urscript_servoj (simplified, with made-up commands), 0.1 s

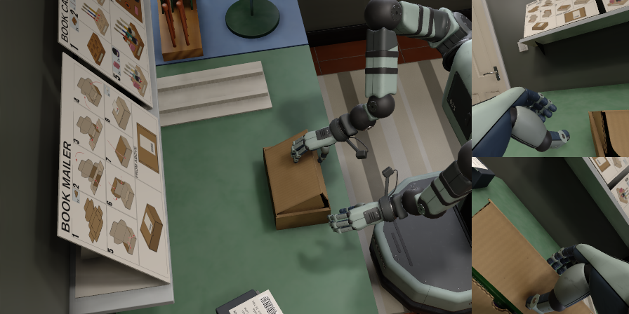R joints 130 -3 50 111 61 25 27, 532 -24 126, 30 0 -95, 95 -10 30, 58, tips 12 4 105, 18 74 105, 3 74 105, -10 74 102. L joints 143 17 -4 138 -29 61 0, 511 177 154, 57 -47 -67, -81 -47 -35, 34, tips 13 -16 104, 17 -63 105, 4 -62 105, -11 -63 102. Torso joints 617. Base. Camera 833 936 1653, -6 -55 -83, -98 21 -7
right: servoj([2.2776, -0.0469, 0.8781, 1.9419, 1.0606, 0.4373, 0.4726])
right: rq_move(73)
right: set_thumb([0.012, 0.004, 0.105])
right: set_index([0.018, 0.074, 0.105])
right: set_middle([0.003, 0.074, 0.105])
right: set_ring([-0.010, 0.074, 0.102])
left: servoj([2.4888, 0.2911, -0.0617, 2.3998, -0.5117, 1.0586, 0.0070])
left: rq_move(148)
left: set_thumb([0.013, -0.016, 0.104])
left: set_index([0.017, -0.063, 0.105])
left: set_middle([0.004, -0.062, 0.105])
left: set_ring([-0.011, -0.063, 0.102])
set_torso([0.617])
set_base([0.000, 0.000, 0.0000])

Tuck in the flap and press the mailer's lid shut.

right: servoj([2.2274, -0.1428, 0.8296, 1.9654, 1.1445, 0.5763, 0.6441])
right: rq_move(77)
right: set_thumb([0.011, 0.005, 0.105])
left: servoj([2.3876, 0.3969, -0.0971, 2.3859, -0.9011, 1.0590, -0.5819])
left: set_index([0.017, -0.063, 0.106])
set_base([0.000, 0.000, -0.0002])
